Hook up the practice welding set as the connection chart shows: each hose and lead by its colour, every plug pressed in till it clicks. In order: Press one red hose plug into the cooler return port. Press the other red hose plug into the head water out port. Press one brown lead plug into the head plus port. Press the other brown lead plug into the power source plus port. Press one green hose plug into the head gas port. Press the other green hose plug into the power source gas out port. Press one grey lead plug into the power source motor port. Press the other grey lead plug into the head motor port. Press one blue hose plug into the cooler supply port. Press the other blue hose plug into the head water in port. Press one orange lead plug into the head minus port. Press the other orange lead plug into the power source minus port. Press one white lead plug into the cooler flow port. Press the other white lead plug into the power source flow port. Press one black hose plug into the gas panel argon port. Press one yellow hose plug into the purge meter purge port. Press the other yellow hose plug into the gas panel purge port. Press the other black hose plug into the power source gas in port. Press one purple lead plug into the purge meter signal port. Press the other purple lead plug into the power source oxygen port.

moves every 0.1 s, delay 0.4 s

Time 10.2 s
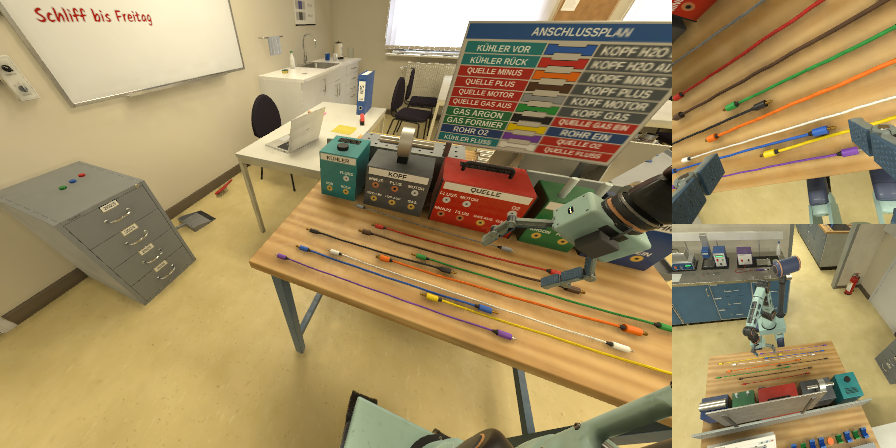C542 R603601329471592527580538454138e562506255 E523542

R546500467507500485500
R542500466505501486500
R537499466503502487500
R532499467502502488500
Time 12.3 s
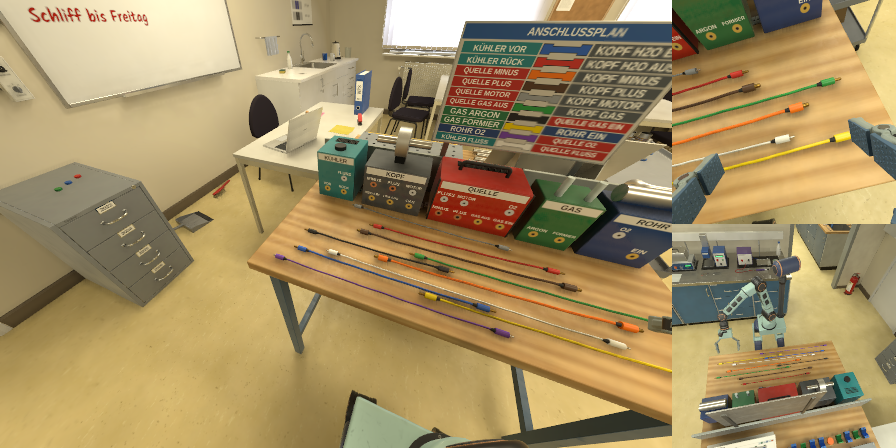C542 R659601290521582554593500464138e565506246 E522542

E446498
hold
hold
hold
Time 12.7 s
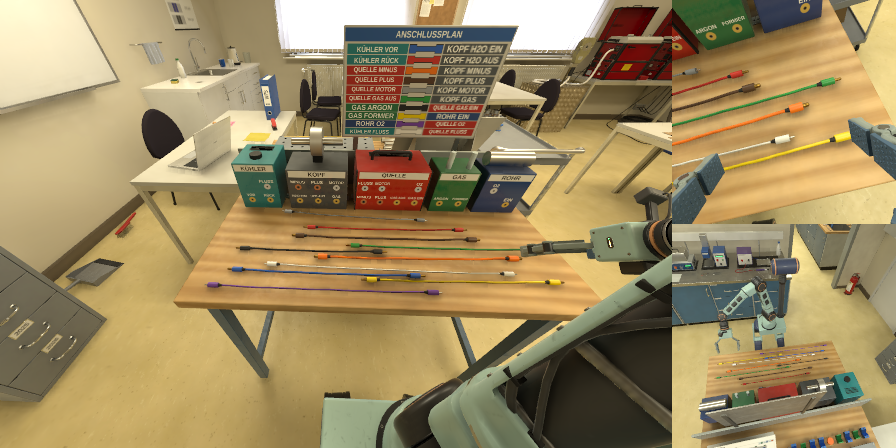C542 R630602340501582558600500497138e556506266 E502542

hold
hold
hold
R492500502500500500460
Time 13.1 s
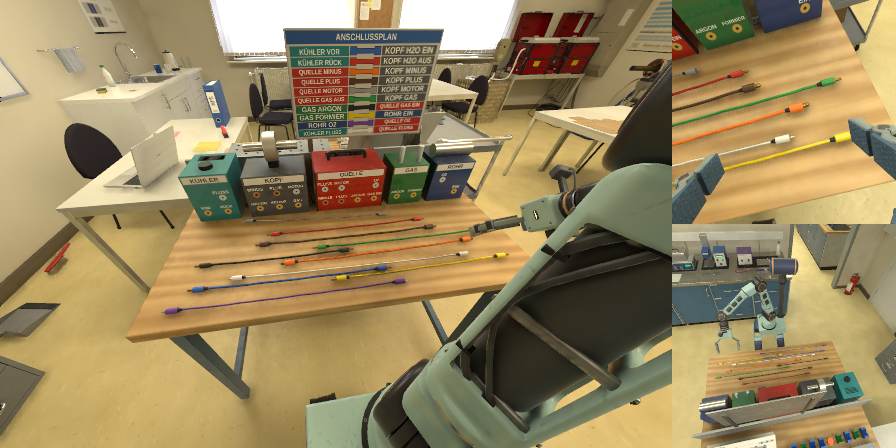C541 R607602361491582557599500516138e549506275 E491541

R482501504500500500460
R469502507500498500460
R460502509500494500460
R453502511500490500460
R450503511500487500460
R448503511500484500460
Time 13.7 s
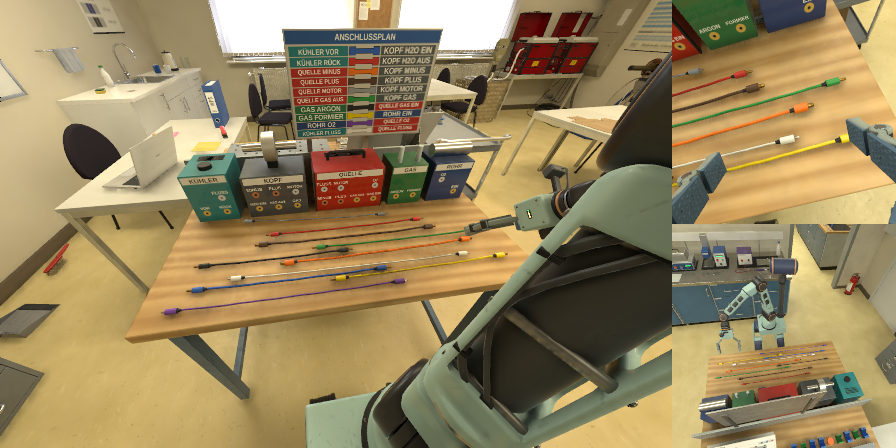C541 R603602362490582557599500516130e547505274 E491541

R448503511499483500460
R449503511499483500465
R448503511500483500500
R448503511500483501500
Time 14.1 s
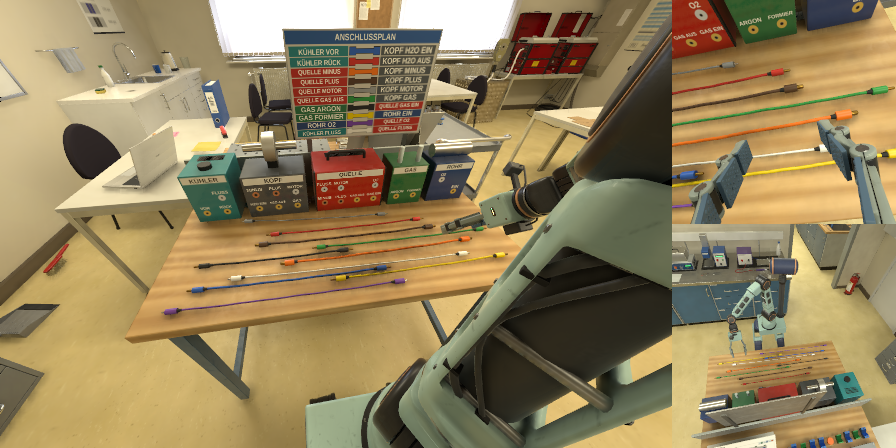C541 R584603366483582555596500529075e541504272 E491541

R448503511500483501500
R449503511500483501500
R449502511500484500500
R449503511500484500500
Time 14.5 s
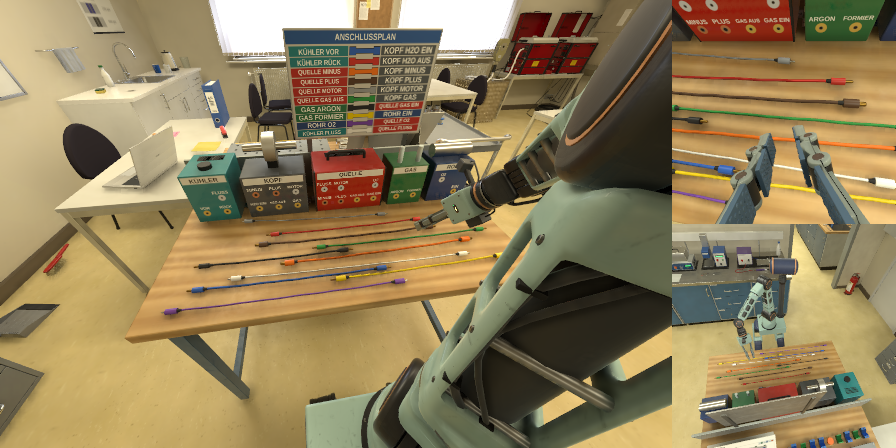C541 R561604371471582549585499552025e539504272 E491541

R449503511501483500500
R449503511501483501500
R449502511500484501500
R449503511500484500500
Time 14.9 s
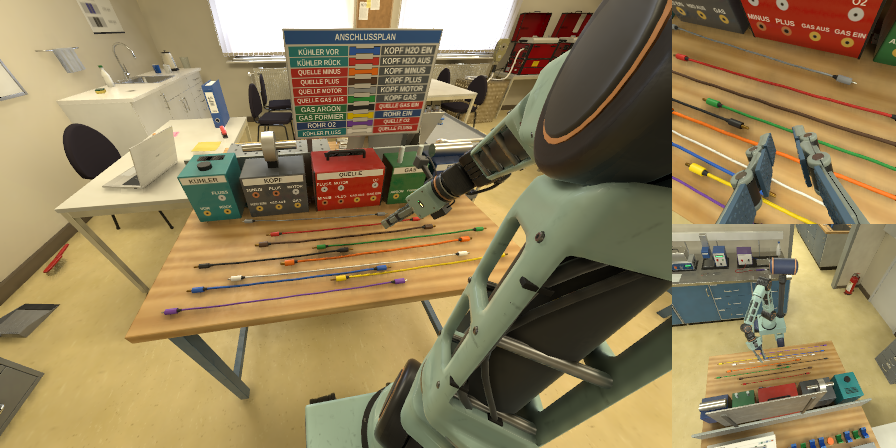C541 R541605375460582541572500570025e539505276 E491541

R449503511500483500500
R449503511500483501500
R449503511500484501500
R449502511501484501500
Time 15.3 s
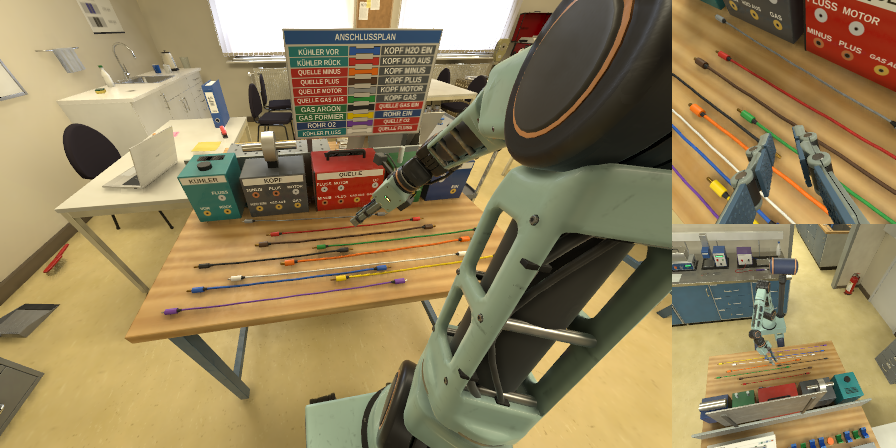C541 R516607380451582528550500587025e540506283 E491541

R449502510501484500500
R448502511501483500500
R449502511500484501500
R450502511500485501500
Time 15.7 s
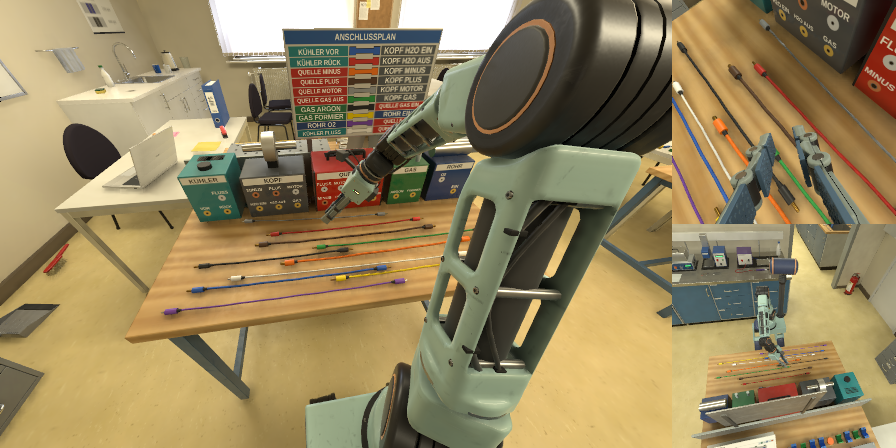C541 R494608384445582514526501597025e540510296 E491541

R450503511501486501500
R456510509501489500500
R467517507501494500500
R481519505500498501500
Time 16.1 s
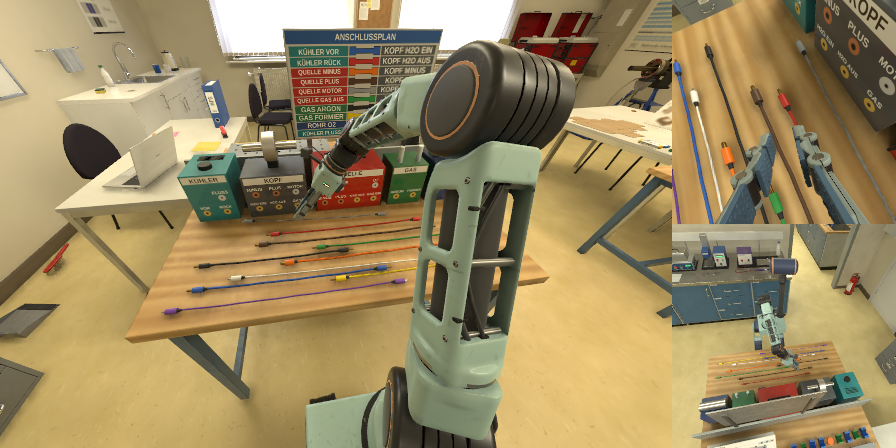C541 R471609388443582500501501600025e537517311 E491541

R493517502
R499510501501500501500
R500503500
hold
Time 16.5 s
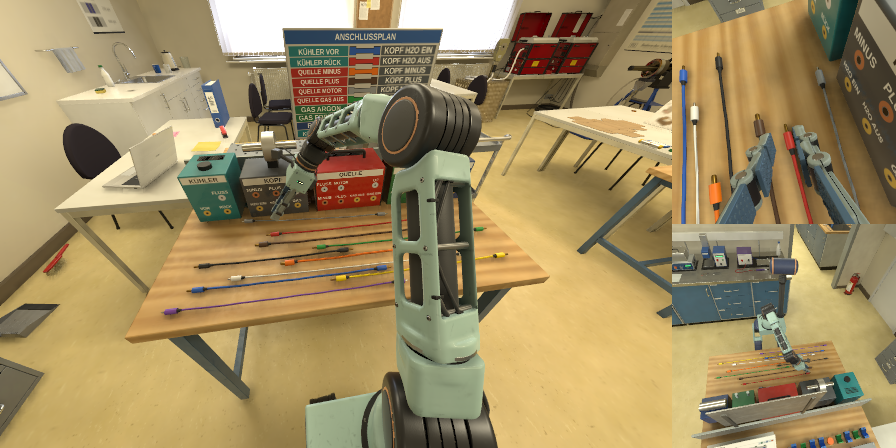C541 R453614392445583491484500599025e529527324 E491541

hold
R500507498
R500515496
R500522496
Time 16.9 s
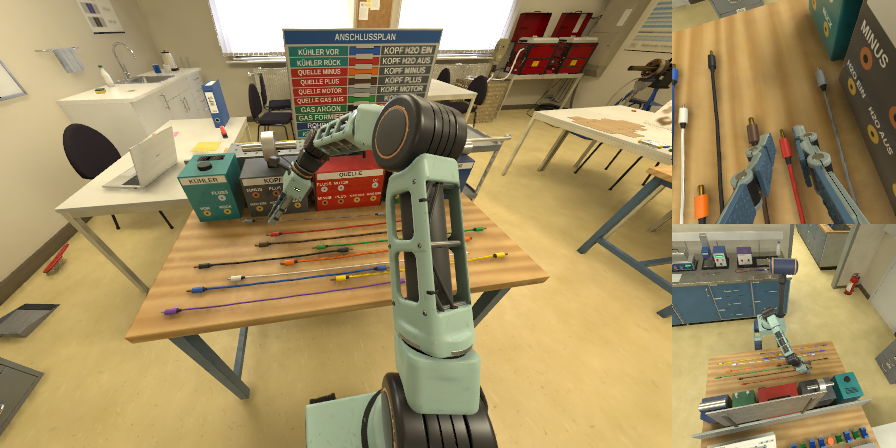C541 R451619393444582491484500599025e529529326 E491541

R500523497
R500521499
R501516500
R501511500
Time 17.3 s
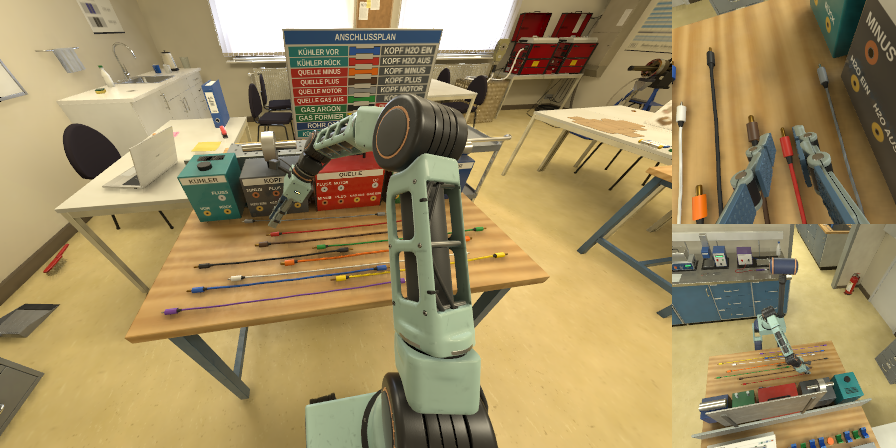C541 R451622392444582491484500599025e529530327 E491541

R500508500
hold
R500502500
R500500500
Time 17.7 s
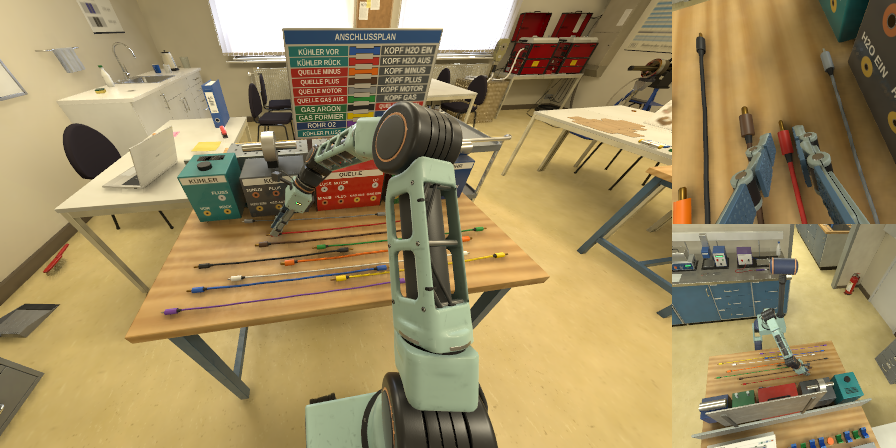C541 R451630391444582491484500599025e530532329 E491541

hold
R500499500500500500475
hold
R500500500
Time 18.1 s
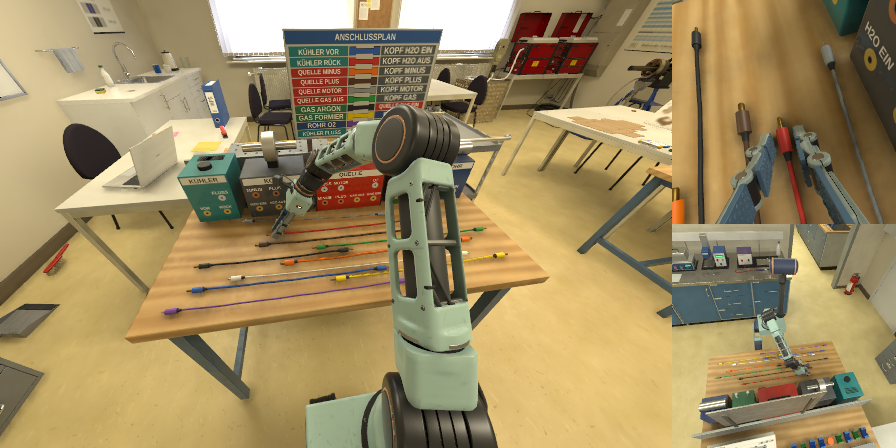C541 R451633391444582491484500599025e530533330 E491541

hold
hold
hold
R500499500
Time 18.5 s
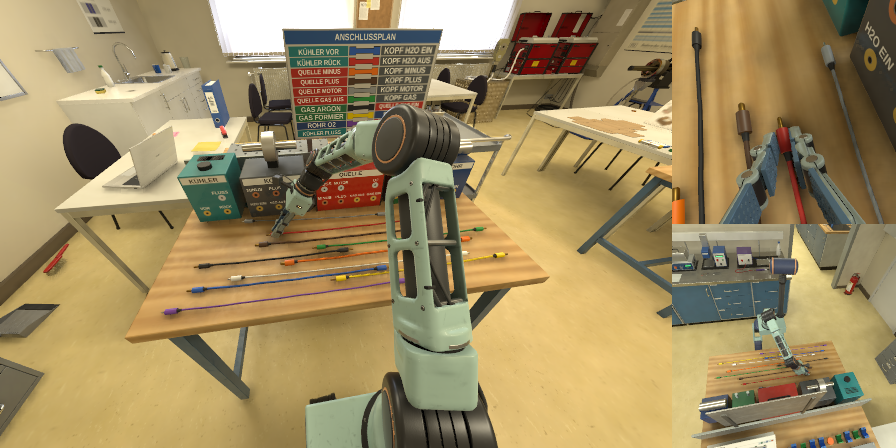C541 R451633391444582491484500599015e530533330 E491541

R500491500
R499482499
R495473499500505500500
R490470498499510500500
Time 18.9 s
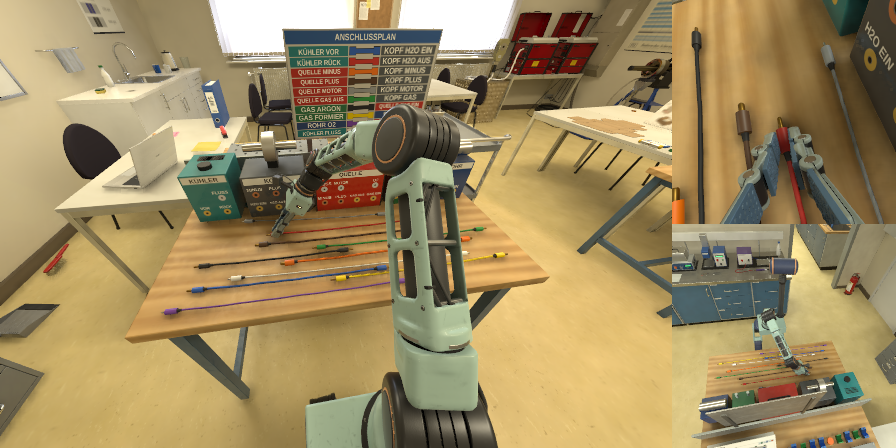C541 R451633391444582491484500599014e530533330 E491541

R487473497499514500500
R485480497500517500500
R482487497500519500500
R479490497500519500500
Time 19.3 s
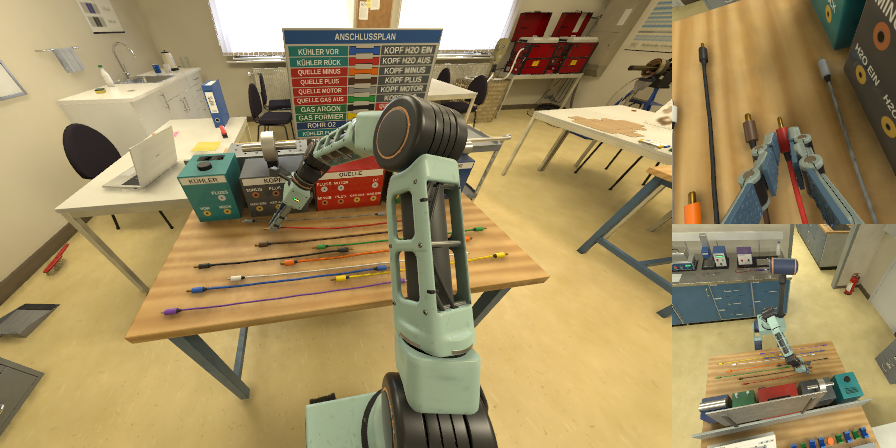C541 R449624391443582494489500599014e529530327 E491541

R477493496500518500500
R478494495501518500500
R478495495501519500500
R478496496500518500500
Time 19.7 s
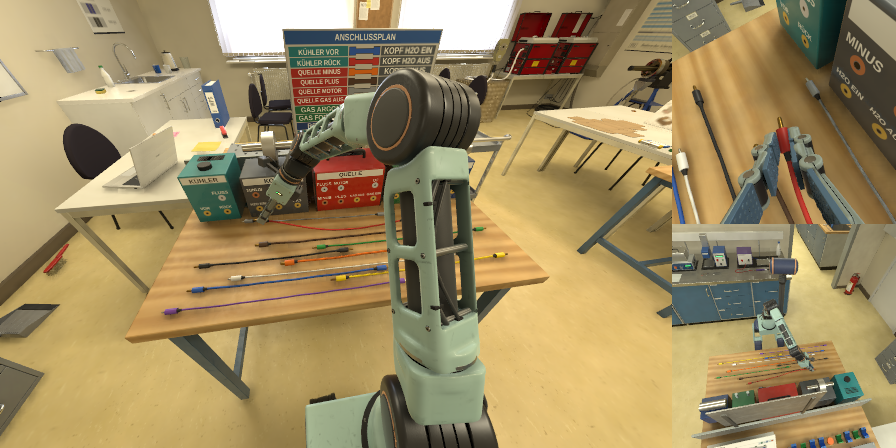C541 R442616390444582508515501599014e525522317 E491541

R477498496500518500500
R477499496500519500500
R477500495500519500500
R477500496500518500500
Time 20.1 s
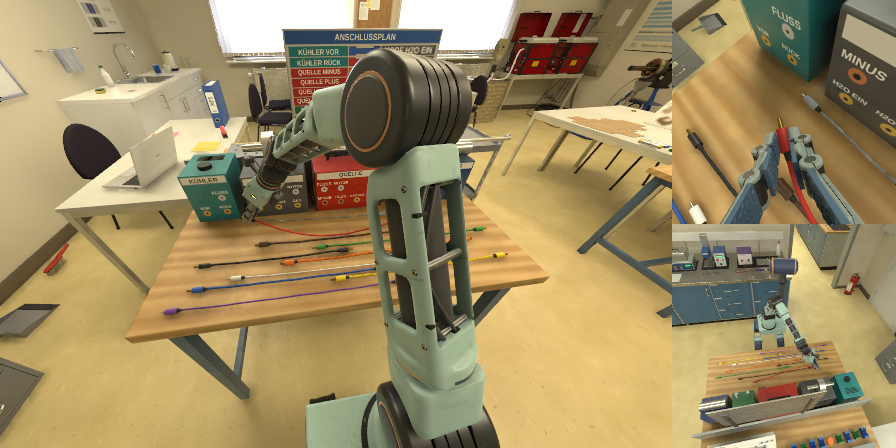C541 R434614388447582522538500593014e518517309 E491541

R477501496500518500500
R477500496500519500500
R477501495500519500500
R477502495500519500500
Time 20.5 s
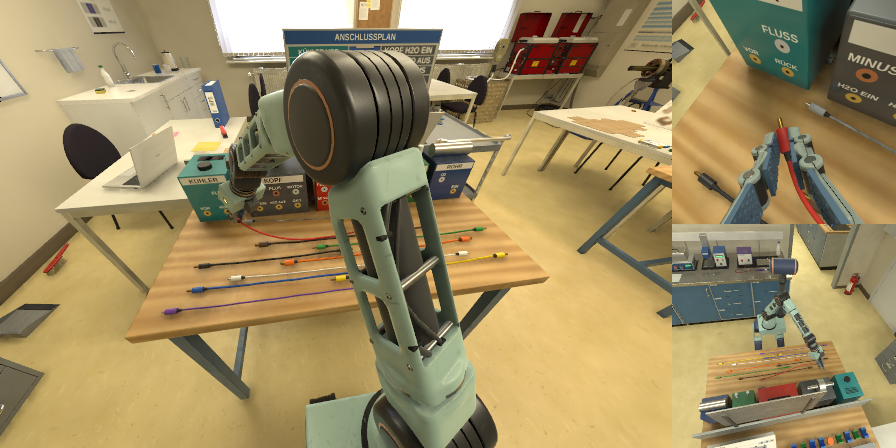C541 R423614385456582536564500577014e506516301 E491541

R478505497500519500500
R479507499500519500500
R483512504500519500500
R488516509500518500500
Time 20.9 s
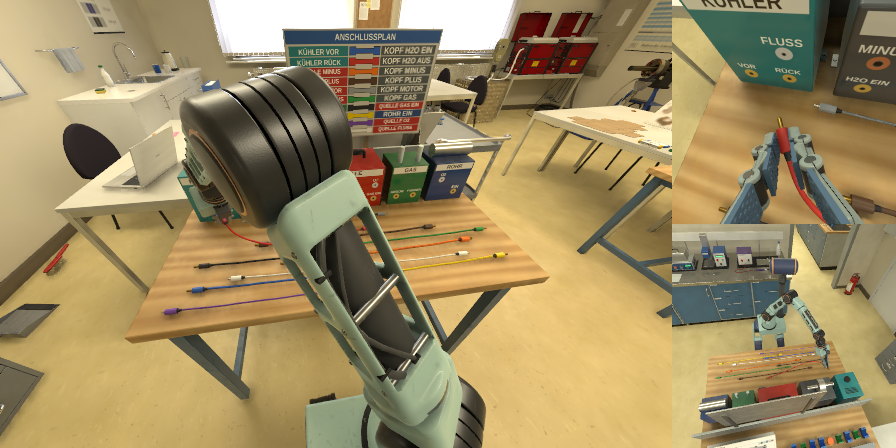C541 R413614384468583546582500557014e491519292 E491541

R493520516501516500500
R496520521501513501500
R497513521500507501500
R498505518
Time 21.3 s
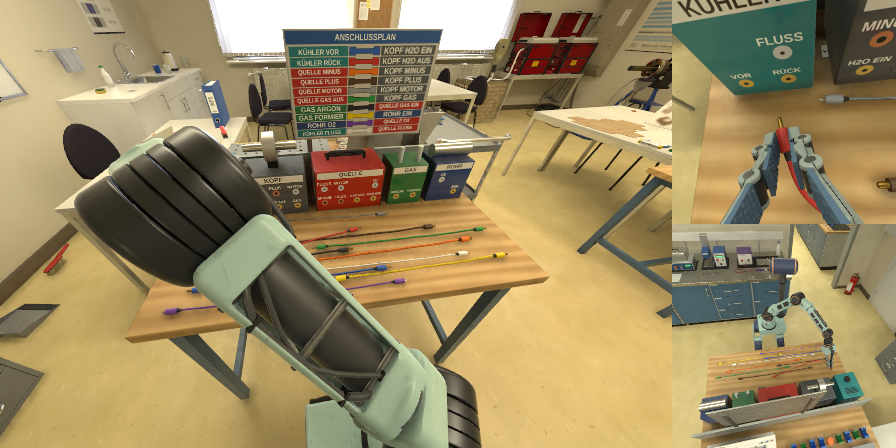C541 R405617384481583553594500535014e475528286 E491541

R499500510
hold
R500500500
hold
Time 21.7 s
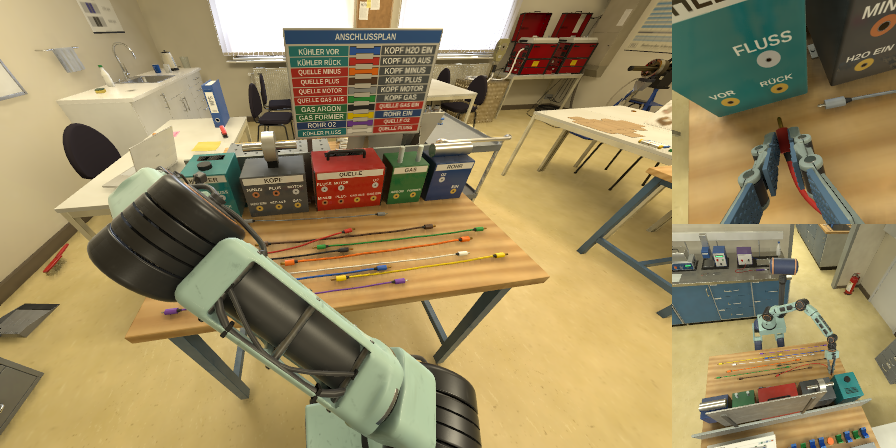C541 R403624391491582556599500516014e465539289 E491541

hold
R500500500500501500500
R501500501
R502500503
R504500507
R504500509
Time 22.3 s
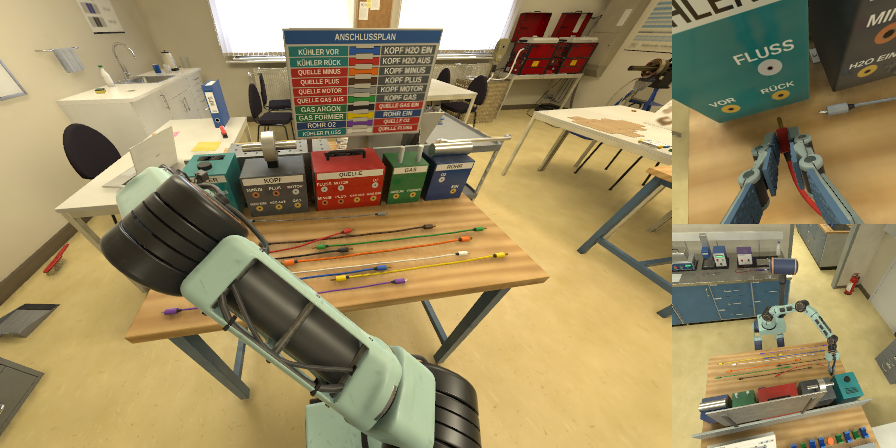C541 R402624394491582556599500517014e465541292 E491541

R503500510
R501500510
R499500510
R498500510
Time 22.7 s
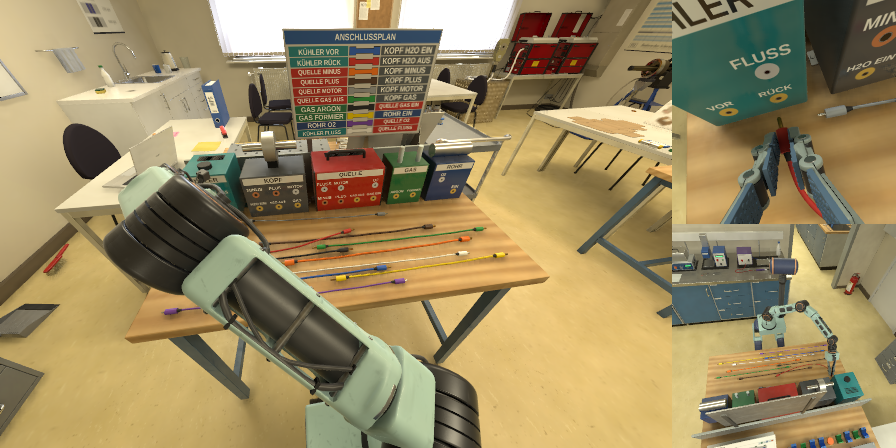C541 R403624395491582556599500516014e465541293 E491541

R498500510500501500500
R498500510
R499499510
R499499512
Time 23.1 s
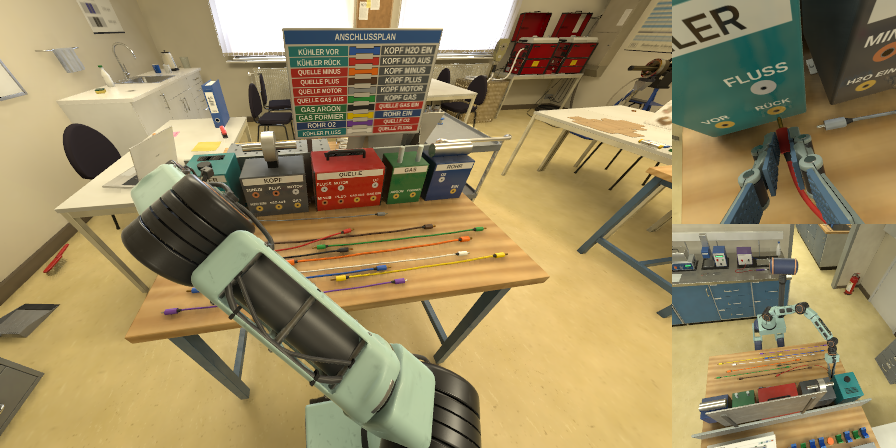C541 R404624400491583556599500516014e465543296 E491541

R499499514
R499499514
R499499516
R499500515
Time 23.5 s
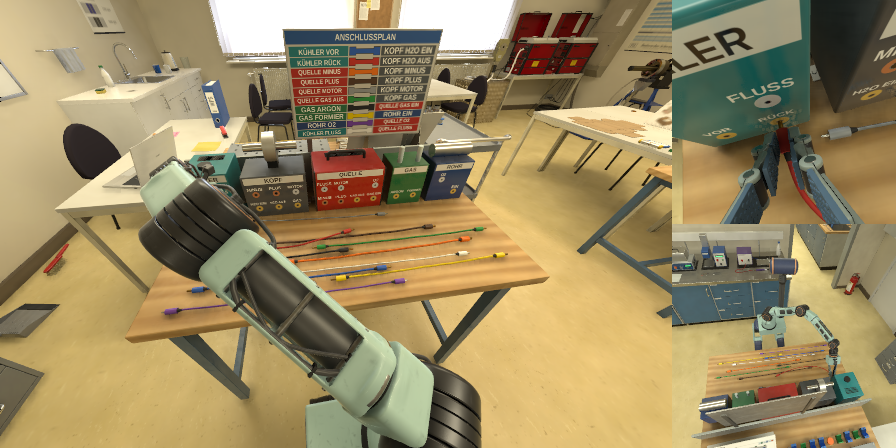C541 R403624403492583555599500515014e465546300 E491541

hold
R500499509504500501500
R500499507
R501499503
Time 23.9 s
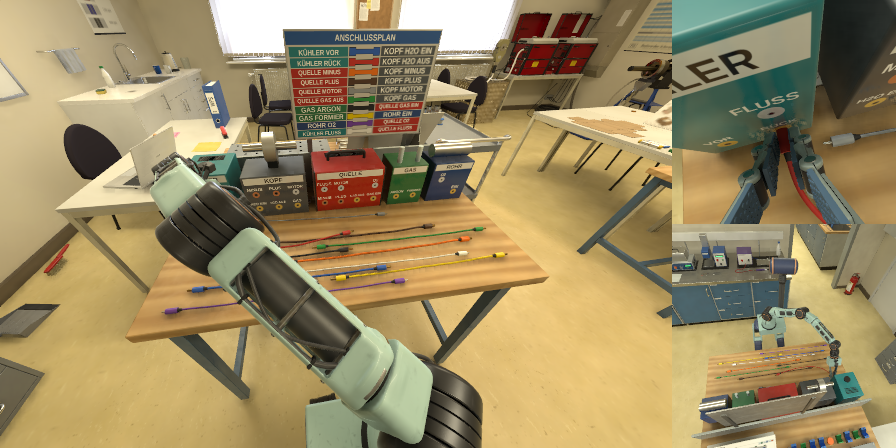C541 R402625406493584553599499515014e464550304 E491541

R501499500
R502499499
hold
hold
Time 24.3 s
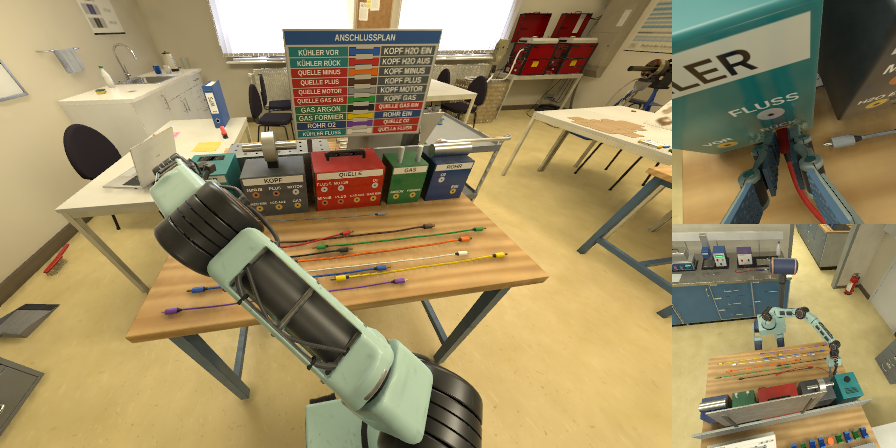C541 R402625406492584554599500515014e464549303 E491541

R501499500500500499511
hold
hold
R500500499
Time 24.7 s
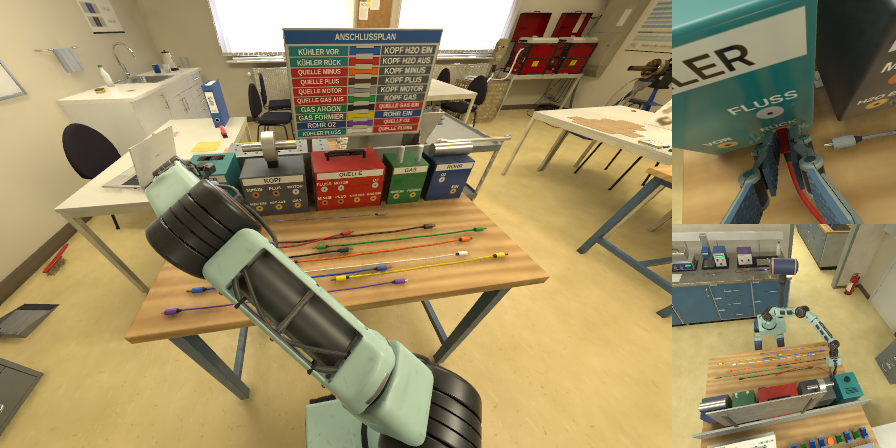C541 R402625406491582556599500515014e465547301 E491541

R500499499
R501493495
R503485490
R509476483500502500500
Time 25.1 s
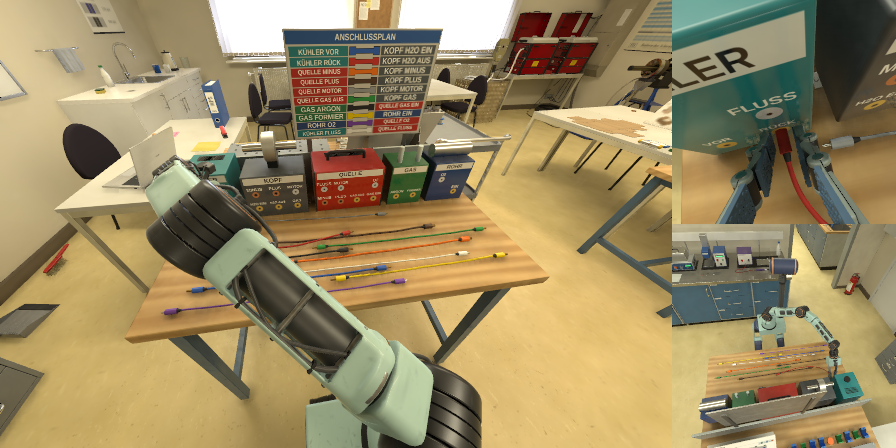C541 R403624406492582556599500515025e464548301 E491541

R517473480500505500500
R530479483499510500500e507478477
R541488489499515500500
R547496494499517500500
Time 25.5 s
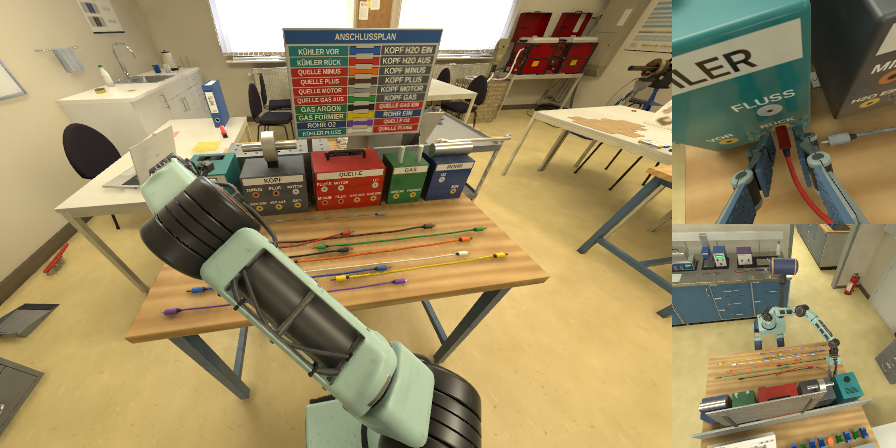C541 R403621403492582556599500515025e465545299 E491541

R548499496499518499500
R548500498499519499500
R546500497499519499500
R547499497499519500500
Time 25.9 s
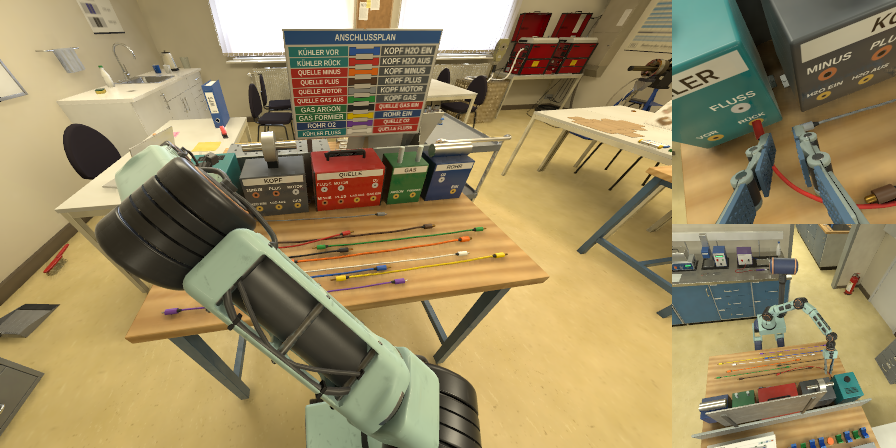C541 R415612397499582557600500502025e469535289 E491541

R546499497499518500500
R546499497499518499500
R547499497499519499500
R547500497500519500500
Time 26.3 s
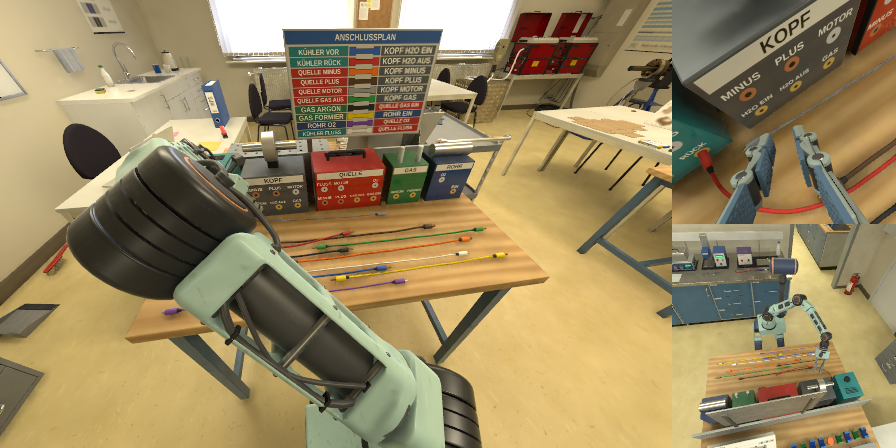C541 R436612396514583554597500475025e471531285 E491541

R546499496500518500500
R545499496499518499500
R547499497499518499500
R546500497499518500500
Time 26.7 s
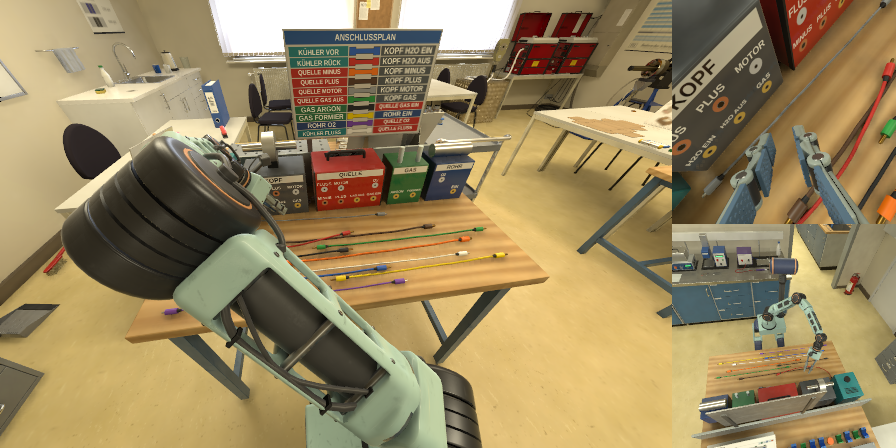C541 R456611395528583548586500450025e473529284 E491541

R546499496500518500500e501502508
R547499497500518500500e501503509
R544502497499517500500
R541510497499515500500
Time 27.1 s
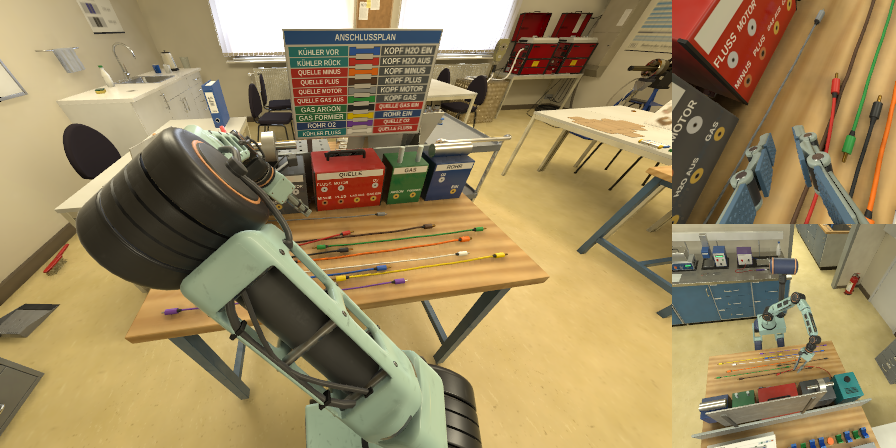C541 R476611393539584538570500428025e475528286 E491541

R533518497500511500500
R519520498500506500500
R508517499
R501510500
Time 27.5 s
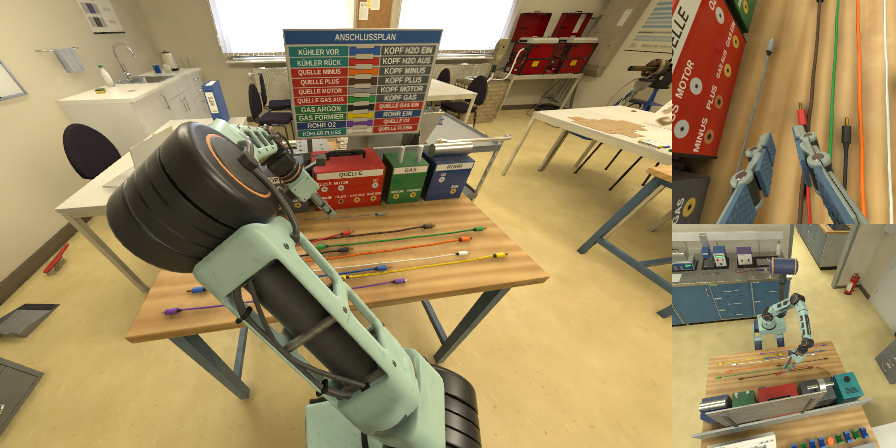C541 R496611392547584526548500412025e476529290 E491541

hold
R500500500
hold
R500501500
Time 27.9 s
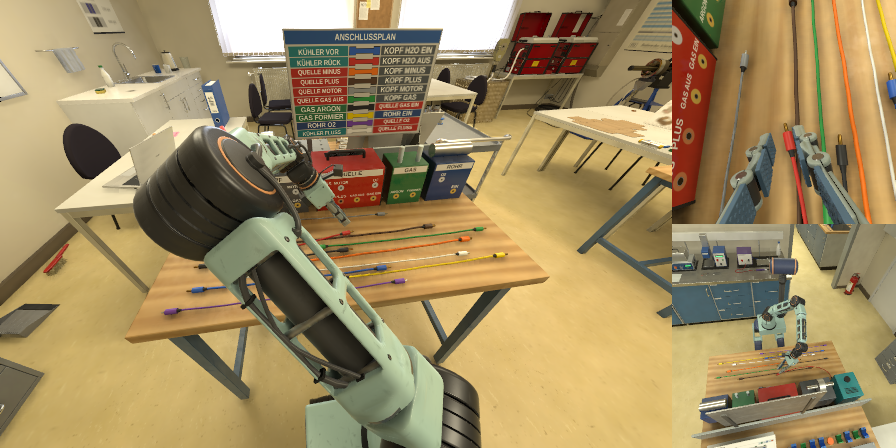C541 R506617392550584521538500408025e475531294 E491541

R501504501498501498500
R501510502495501497500
R501517503494501497500
R502520502495501497500
R502519501497500498500
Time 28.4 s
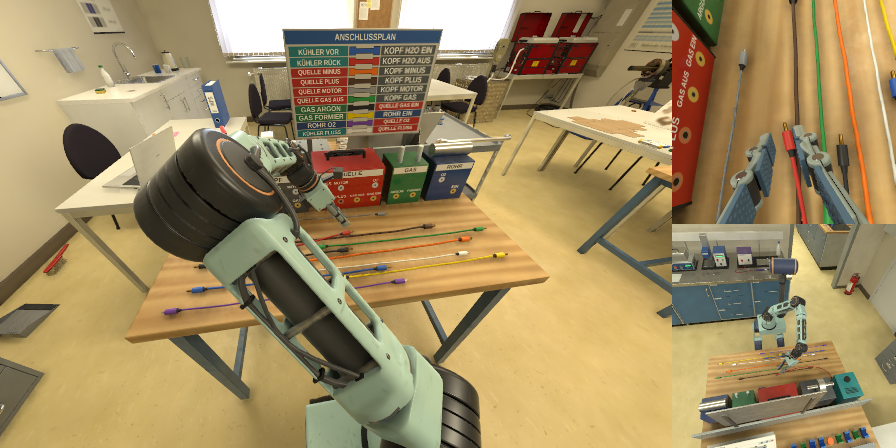C541 R506619392550584520538500408025e475531294 E491541

R500516500
R500512500
R500509500
R500505500
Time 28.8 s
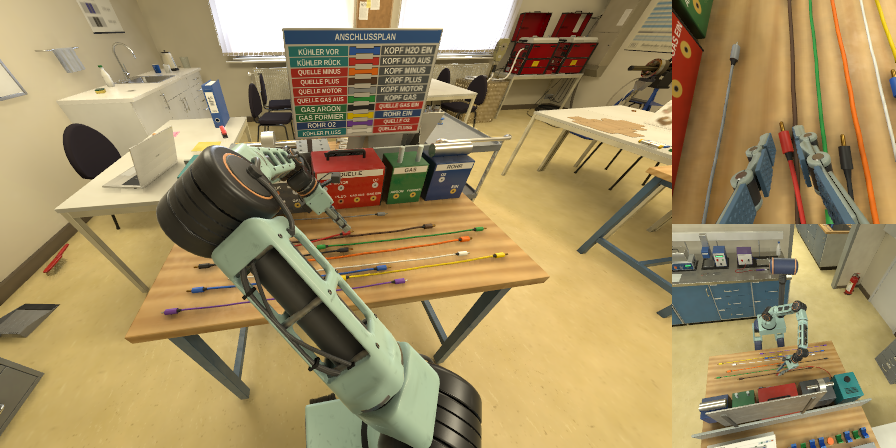C541 R507625392554583514537491407025e472537300 E491541

hold
hold
R500500500500500500475
hold
